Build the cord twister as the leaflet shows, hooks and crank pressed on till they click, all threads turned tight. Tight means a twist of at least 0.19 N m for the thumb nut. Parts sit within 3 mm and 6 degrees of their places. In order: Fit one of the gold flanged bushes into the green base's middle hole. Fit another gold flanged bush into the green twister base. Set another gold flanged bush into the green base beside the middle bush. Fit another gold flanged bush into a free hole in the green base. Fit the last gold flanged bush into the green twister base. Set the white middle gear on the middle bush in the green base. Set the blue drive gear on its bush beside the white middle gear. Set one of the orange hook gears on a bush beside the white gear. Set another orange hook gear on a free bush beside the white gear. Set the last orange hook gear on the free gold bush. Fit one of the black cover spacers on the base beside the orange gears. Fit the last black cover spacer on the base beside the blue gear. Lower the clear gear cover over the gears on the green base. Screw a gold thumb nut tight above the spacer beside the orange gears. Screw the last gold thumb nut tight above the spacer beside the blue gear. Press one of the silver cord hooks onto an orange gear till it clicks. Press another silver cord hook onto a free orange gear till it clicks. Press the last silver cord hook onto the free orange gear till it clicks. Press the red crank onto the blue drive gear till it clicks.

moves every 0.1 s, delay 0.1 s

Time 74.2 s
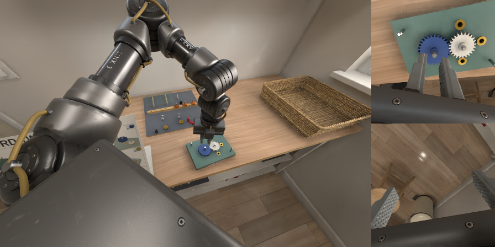C549 R620583260500600500529500596110e639504202 L521612329500600501600500500023e473517357 E533549

L473497557499475500500e450503511
L472500560500475500500e452507510
L473501559500475500500e459509507
L474500557500475500500
L474500557501474501500
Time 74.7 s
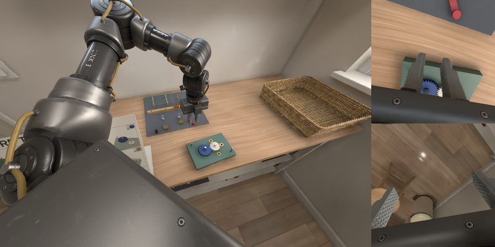C549 R620583260500600500529500596110e640503202 L507611358501600499590500543023e450520361 E533549

L473500557501474501500
L473500559501474500500
L473500558501475500500e486506501
L473500558501475500500e493505501
L475501557501475501500e499505501
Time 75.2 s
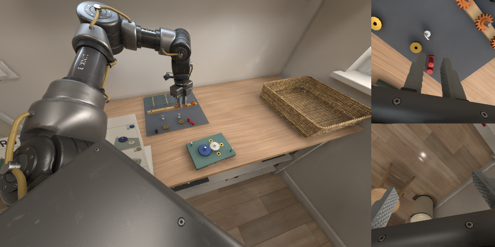C549 R620583259500600500529500596110e640503202 L495611384500600499566500575023e441523362 E533549

L479509548501479501500
L484516537501484501500
L491520520501492500500
L497518508501497500500
L500511500
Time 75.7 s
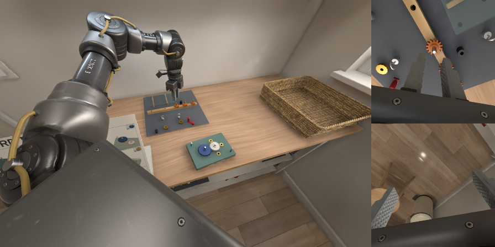C549 R620583259500600500529500596110e639503202 L486617402500600499543501590023e442529363 E533549

L501504499
hold
hold
hold
L500508501
L500516501
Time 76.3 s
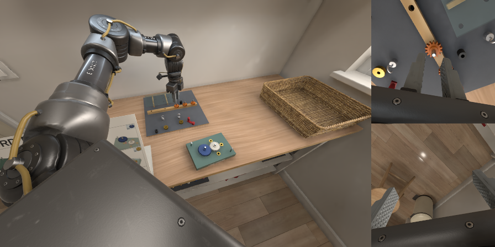C549 R620583260500600500529500596110e640503202 L486619402500600500542500591023e442530364 E533549

L500521500
L501519500
L500512500
L500505500
hold
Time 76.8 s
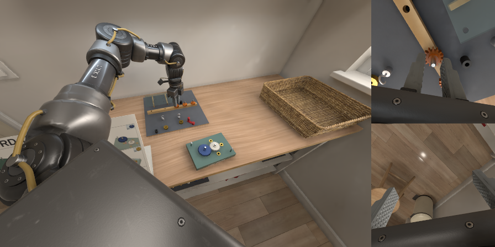C549 R620583259500600500529500596110e640503202 L486628403500600500543500591023e443535365 E533549

L500499500500500500477
hold
hold
L500500500
hold
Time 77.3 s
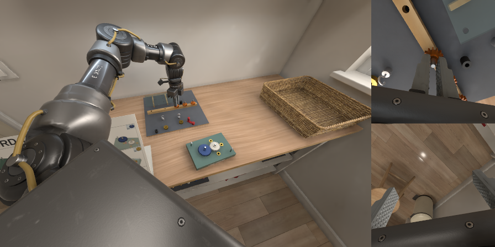C549 R620583260500600500529500596110e640503202 L486628403500600500542500591007e443536365 E533549

hold
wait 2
L500492500
L501481499
L504464495500502500500
L509456488500505500500e499471493
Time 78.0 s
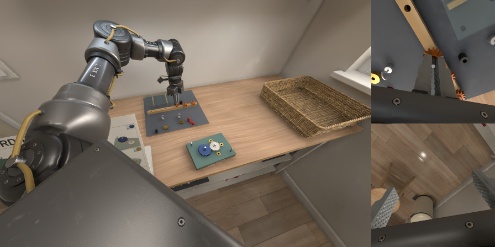C549 R620583259500600500529500596110e640503202 L487620402500600500543500590006e442531364 E533549

L522466472500511500500e504475494
L535486457500517500500e511484496
L542498448499521500500
L543500447499522500500
L544500447499522500500
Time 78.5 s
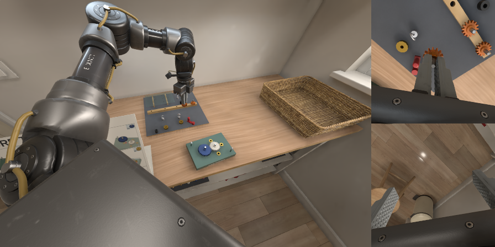C549 R620583259500600500529500596110e639503202 L503612382500600500567500574006e448523362 E533549

L543501447500521500500
L543501446500521500500e539494495
L544500446499521500500e543493492
L544499447499522500500e546494490
L542500448499521500500e546496488
